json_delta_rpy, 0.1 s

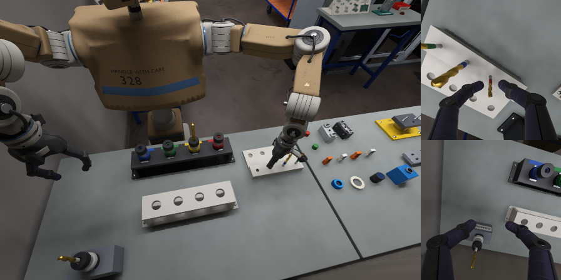R 418 -209 291, 0 0 -100, -21 98 0, 50, tips 0 -34 146, 0 33 147. L 387 433 74, 0 0 -100, 59 -81 0, 24, tips 0 21 146, 0 -20 146. Base. Camera 702 96 738, -58 13 -81, 19 98 2

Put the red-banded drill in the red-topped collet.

{"right": {"grip": 0.40}, "left": {"grip": 0.12}}
